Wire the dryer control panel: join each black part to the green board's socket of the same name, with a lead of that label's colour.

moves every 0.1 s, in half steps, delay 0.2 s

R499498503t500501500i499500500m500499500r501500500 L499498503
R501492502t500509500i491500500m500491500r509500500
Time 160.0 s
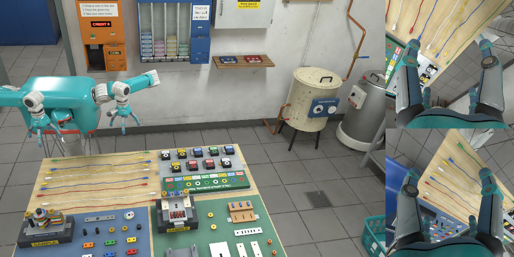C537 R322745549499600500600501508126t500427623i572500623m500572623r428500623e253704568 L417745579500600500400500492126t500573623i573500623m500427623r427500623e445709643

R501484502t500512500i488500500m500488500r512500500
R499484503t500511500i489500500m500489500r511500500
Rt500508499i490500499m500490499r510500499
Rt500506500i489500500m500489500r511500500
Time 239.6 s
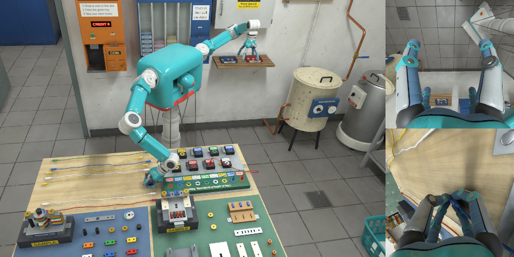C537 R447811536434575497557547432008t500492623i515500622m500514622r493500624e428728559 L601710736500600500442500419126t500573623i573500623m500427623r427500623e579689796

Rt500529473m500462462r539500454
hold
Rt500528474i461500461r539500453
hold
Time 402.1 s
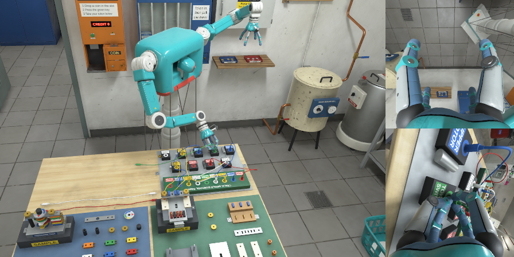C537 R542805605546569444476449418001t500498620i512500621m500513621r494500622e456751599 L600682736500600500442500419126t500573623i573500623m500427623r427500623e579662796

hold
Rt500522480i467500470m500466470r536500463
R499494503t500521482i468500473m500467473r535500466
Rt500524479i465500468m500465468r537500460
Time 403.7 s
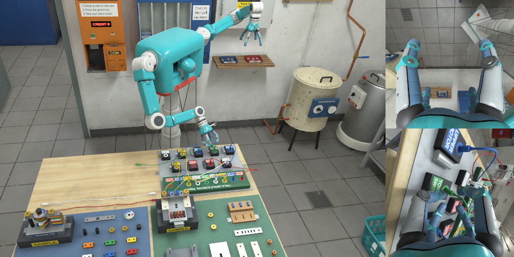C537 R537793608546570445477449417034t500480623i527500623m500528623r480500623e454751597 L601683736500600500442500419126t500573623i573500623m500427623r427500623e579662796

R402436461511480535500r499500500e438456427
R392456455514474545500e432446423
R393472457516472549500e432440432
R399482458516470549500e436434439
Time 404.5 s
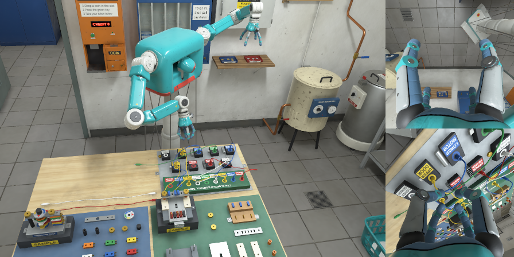C537 R495776593511595471534469411029t500479623i522500623m500522623r478500623e428727570 L600682736500600500442500419126t500573623i573500623m500427623r427500623e579662796

R412494465516472549500
R412496465516472549500
R410498466516472549500
R407502465516472549500
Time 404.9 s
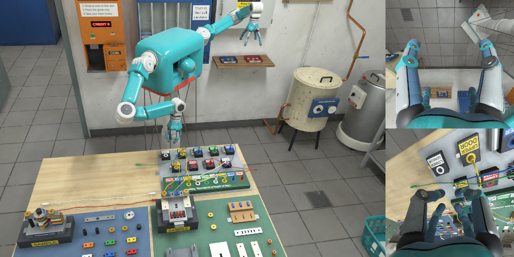C537 R475776585480596481560497420029t500479623i522500623m500522623r478500623e420715565 L600682736500600500442500419126t500573623i573500623m500427623r427500623e579662796

R403504465516472549500
R397506463515470547500e481462495
R393512464514472545500e482456492
R393520464510480534500
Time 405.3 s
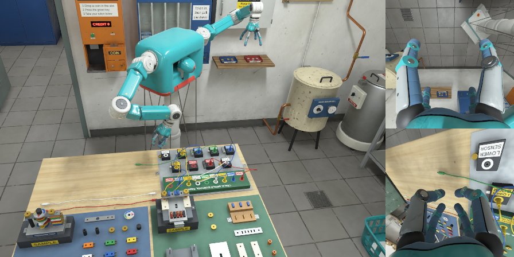C537 R452776577449585484571530436029t500479623i522500623m500522623r478500623e415706564 L600682736500600500442500419126t500573623i573500623m500427623r427500623e579662796

R398528470506488519500
R427532479502494508500
R459532488
R482520496
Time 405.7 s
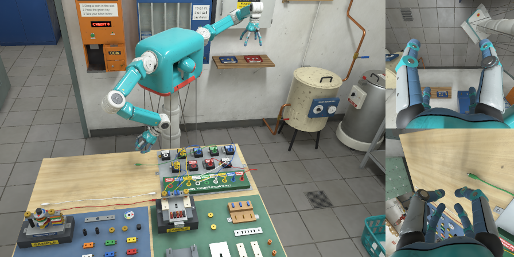C537 R431782570437576483570546446029t500479623i522500623m500522623r478500623e407700564 L600682736500600500442500419126t500573623i573500623m500427623r427500623e579662796

R496506500
hold
R500498500
R501500502
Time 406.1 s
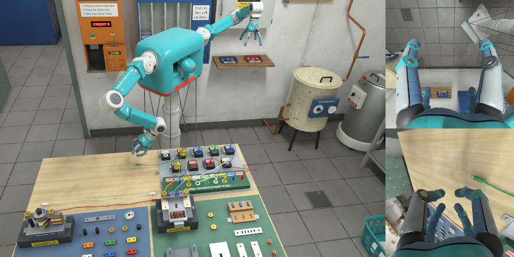C537 R429785570437576482570546446029t500479623i522500623m500522623r478500623e406701565 L601682736500600500442500419126t500573623i573500623m500427623r427500623e579662796

R503516505500504500500
R503538510500510500500
R502558515500514500500
R503572517500516500500
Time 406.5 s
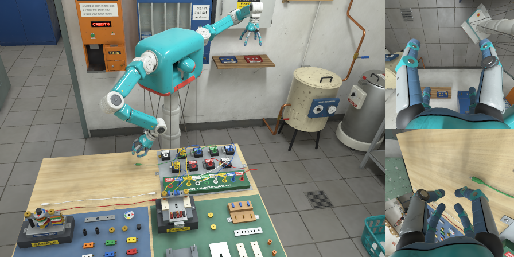C537 R429790571436576485568546443029t500479623i522500623m500522623r478500623e408704565 L600682736500600500442500419126t500573623i573500623m500427623r427500623e579662796

R503576514500512500500
R501570511
R500554504
R501538502
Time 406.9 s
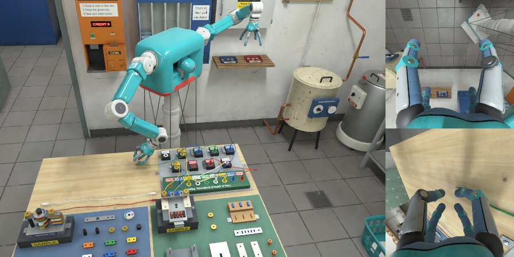C537 R430806574435575490563546438029t500479623i522500623m500522623r478500623e412717569 L600682736500600500442500419126t500573623i573500623m500427623r427500623e579662796

R500518500
R498504501i501500501
Ri503500502
Rm500503502
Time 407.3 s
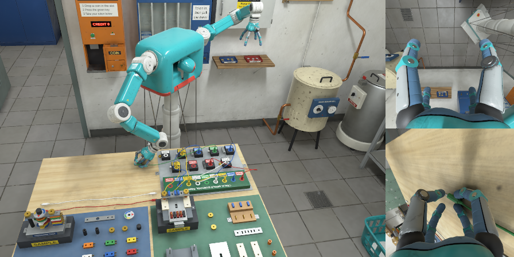C537 R430811574435575490564546438027t500479623i519500622m500519622r478500623e413721570 L600683736500600500442500419126t500573623i573500623m500427623r427500623e579662796

Ri504500502m500504502
Rt500505500i499500502m500499502r505500500
Ri498500501m500498501
Rt500505500i497500501m500497501r505500500
Rt500505500i497500501m500496501r505500500
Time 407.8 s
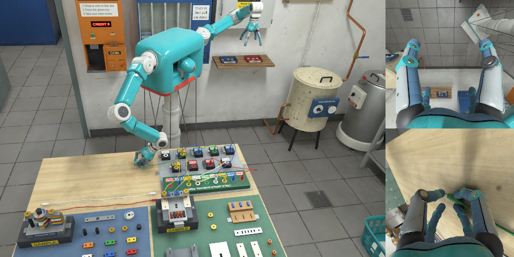C537 R430811574436576490564546438024t500481623i518500622m500518622r480500623e413720570 L601683736500600500442500419126t500573623i573500623m500427623r427500623e579662796

Rt500505500i502500501m500502501r505500500
Rt500505500r505500500
Rt500505500r505500500
Rt500505500r505500500
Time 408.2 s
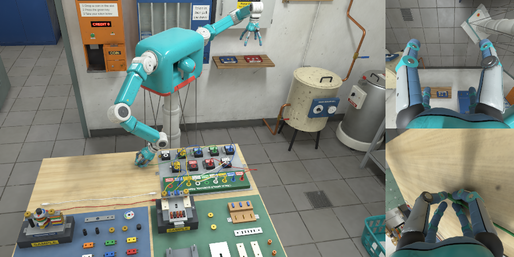C537 R430811574436576490564546438015t500487623i516500623m500516623r486500623e413721570 L601683736500600500442500419126t500573623i573500623m500427623r427500623e579662796

Rt500505500r505500500
Rt500505500r506500500
Rt500505500r506500500
Rt500502499i499500500m500499500r507500498
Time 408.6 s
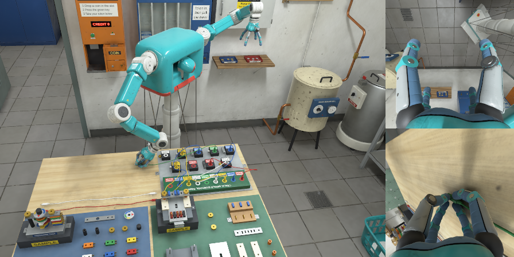C537 R430811574436576490564546438010t500493624i516500622m500516623r491500624e413721570 L601683736500600500442500419126t500573623i573500623m500427623r427500623e579662796

Rt500516489i479500488m500479488r523500483
Rt500527476i465500471m500464471r536500463
Rt500532468i460500460m500459459r540500450
Rt500531470i461500462m500461462r539500453
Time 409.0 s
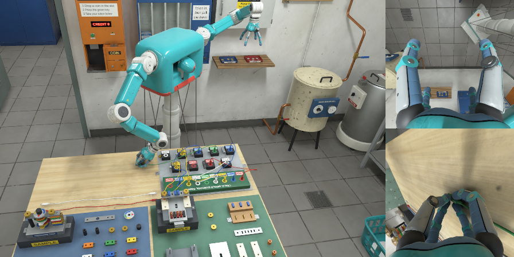C537 R430811574435576490564546438005t500495623i513500621m500514622r494500623e413721570 L600683736500600500442500419126t500573623i573500623m500427623r427500623e579662796

Ri462500461m500462461
Rt500527473
Ri462500461m500461461
Rt500527474
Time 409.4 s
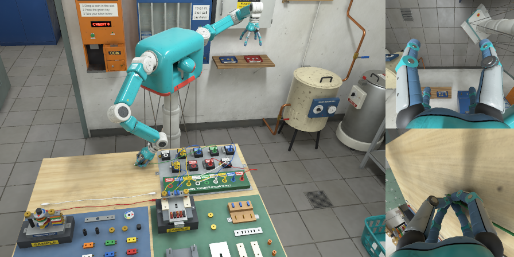C537 R430811574435575490563546438001t500498620i512500621m500513621r494500622e413721570 L600683736500600500442500419126t500573623i573500623m500427623r427500623e579662796

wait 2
R502476499
R504448500
R515418494500502491500t500525477i464500465m500463465r538500458
R527398487497506483500t500521483i469500474m500468474r533500468e476418477
R546396479497510470500e475406480
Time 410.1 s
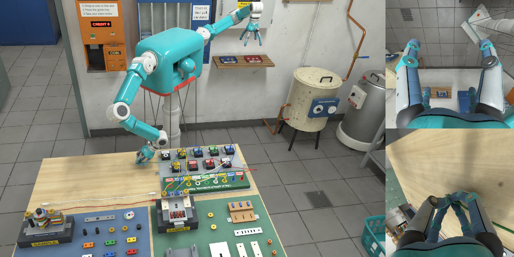C537 R431804574436576490564546438001t500498620i512500621m500513621r494500622e410714568 L600682736500600500442500419126t500573623i573500623m500427623r427500623e579662796

R565408473496512456500t500524479i466500469m500465469r536500462
R578428468495512450500t500526476i463500464m500462464r539500456
R588444465494514448500m500463464r538500457
R590458464496514447500r538500456
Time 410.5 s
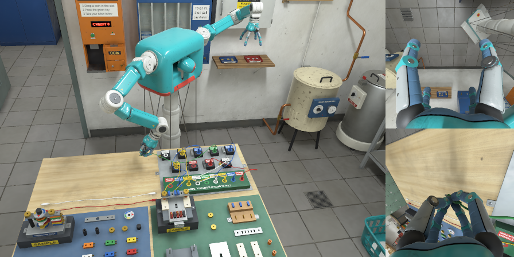C537 R443783568458590491569526432001t500498620i512500621m500513621r494500622e405694565 L600682736500600500442500419126t500573623i573500623m500427623r427500623e579662796

R591468463495514446500t500522482i468500472m500467472r535500466
R591476463495514446500t500521483i469500474m500468474r534500468
R591480463493514447500
R591484463493514447500t500523480i466500469m500465469r536500462
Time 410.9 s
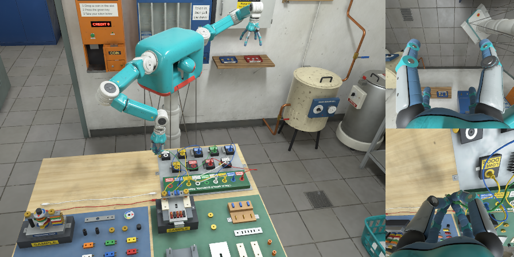C537 R465775560496599490565495424001t500498620i512500621m500513621r494500622e403688565 L600682736500600500442500419126t500573623i573500623m500427623r427500623e579662796

R594486463495514446500t500526476i463500464m500462464r539500456
R599484463495514446500t500523480i466500469m500465469r536500462
R604486460495514446500t500526476i463500464m500462463r539500456
R607486458494514448500t500527474i462500461m500461461r539500453e530566500
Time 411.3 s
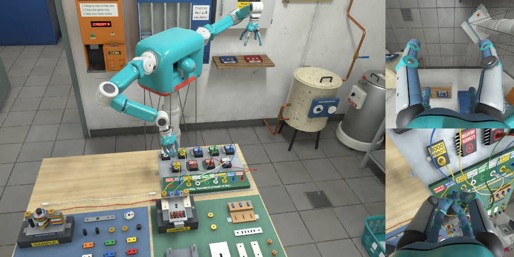C537 R487772552534593484549468419001t500499620i512500621m500513621r494500622e403694565 L600682736500600500442500419126t500573623i573500623m500427623r427500623e579662796

R607486458495512455500
R607490461495508466500
R599496463495506480500
R574502472
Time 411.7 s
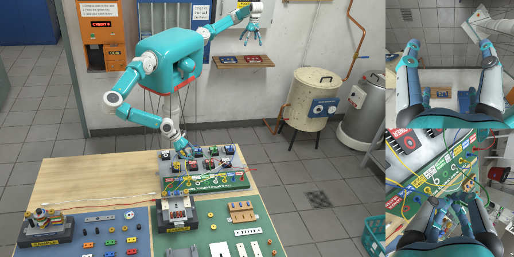C537 R511769542563574477526452416001t500499620i512500621m500513621r494500622e412709565 L600682736500600500442500419126t500573623i573500623m500427623r427500623e579662796

R546510484
R521508493500500500500t500525477i464500465m500463465r538500458
Rt500520483i469500474m500468474r534500468
Rt500519484i471500476m500469476r532500470
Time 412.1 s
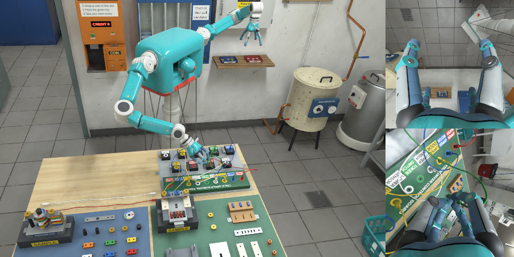C537 R526771537567570474521449417001t500499620i512500621m500513621r494500622e422715565 L601683736500600500442500419126t500573623i573500623m500427623r427500623e579662796

hold
Rt500519485
R497498499 L498500501
R497508499e497518504 L498508501e498510501
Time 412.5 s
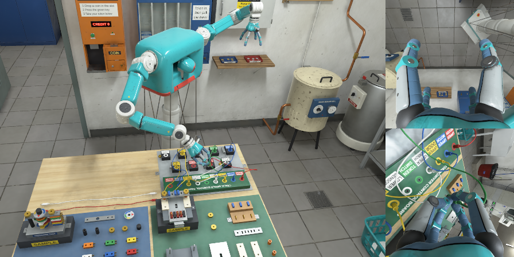C537 R526771537567570475521449417001t500499620i512500621m500513622r494500623e422715565 L600682736500600500442500419126t500573623i573500623m500427623r427500623e579662796

R498522501e496544509 L498522501e500524500
R499536503e498562513 L498536501e498536501
R500546500e499568514 L500546500e497542504
R498546501e498564513 L499546503e497542504
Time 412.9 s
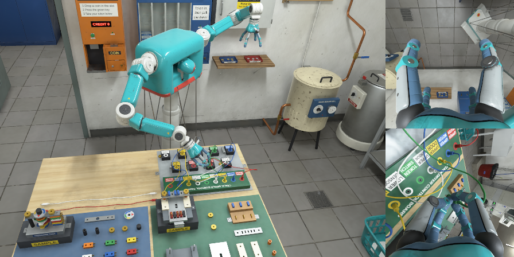C537 R526775537567570475521449417001t500499620i512500621m500513622r494500623e422723566 L600687736500600500442500419126t500573623i573500623m500427623r427500623e578667796

R498540501e499558510 L499540503e497540504
R498536501t500520483i469500474m500468473r534500467e499554507 L498536501e500538500
R498538501t500522481i467500471m500466470r535500464e499554507 L498538501e500540500
R500538500t500524478i465500466m500463466r538500459e499554507 L498538501e500540500
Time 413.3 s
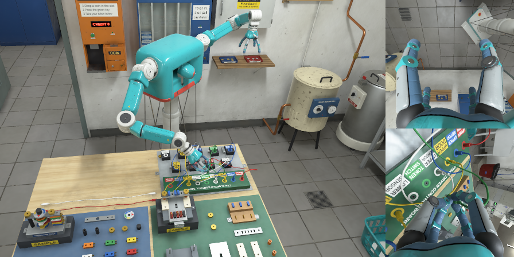C537 R526785537567570475521449417001t500499620i512500621m500513622r494500623e422737569 L601697736500600500442500419126t500573623i573500623m500427623r427500623e578676797

R500538500t500525476i463500464m500462463r539500456e500556509 L498538501e502542499
R498536501t500526475i462500461m500461461r540500453e500556509 L498534501e502540499
R498528501e498554508 L500530500e503538496
R498518501e499546507 L498520501e504534495
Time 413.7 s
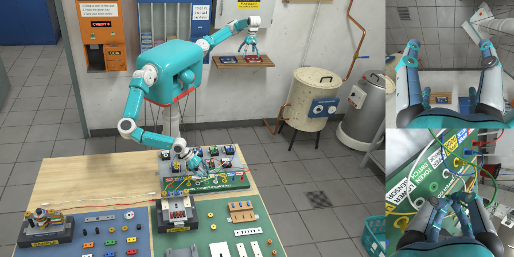C537 R526795537567570475521449417001t500499620i512500621m500513622r494500622e422749571 L600706736500600500442500419126t500573623i573500623m500427623r427500623e578685797

Rm500461460e499528507 L498506501
R500498500
hold
hold
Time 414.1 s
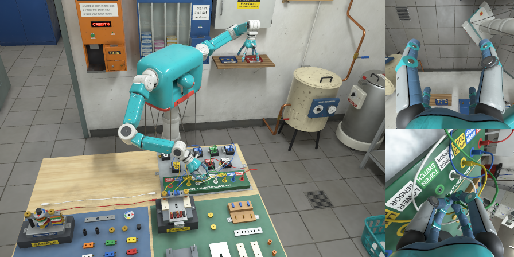C537 R526798537567570475522449417001t500499620i512500621m500513622r494500622e422755572 L601710736500600500442500419126t500573623i573500623m500427623r427500623e579690796

hold
hold
hold
R499506507504500500500
R501514513507500501500
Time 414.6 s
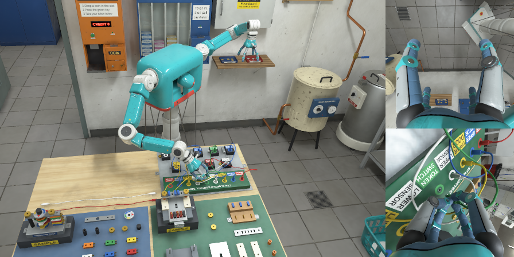C537 R526798537567570475521449417001t500500620i512500621m500513622r494500622e422755572 L601710736500600500442500419126t500573623i573500623m500427623r427500623e579690796

R501518511504500500500
R500514504
R498510501
R498508501
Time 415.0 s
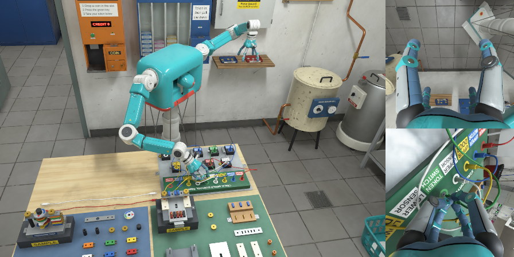C537 R527802539567571477521452415000t500500620i512500621m500513622r494500622e422757573 L601710736500600500442500419126t500573623i573500623m500427623r427500623e579690796

R498508501
R500510500
hold
hold
